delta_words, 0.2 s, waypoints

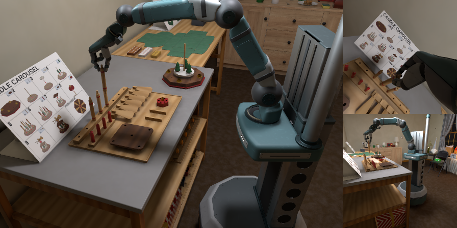R -281 461 1011, -3 100 0, -99 -3 14, 4, tips 15 32 124, 16 57 125, 7 45 63. Base. Camera 1486, 0 56 83, 100 1 0

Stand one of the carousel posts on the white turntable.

R right 39 up 1 away 40 cw 4 close 4t501514496i502487495m500500500 B500500500
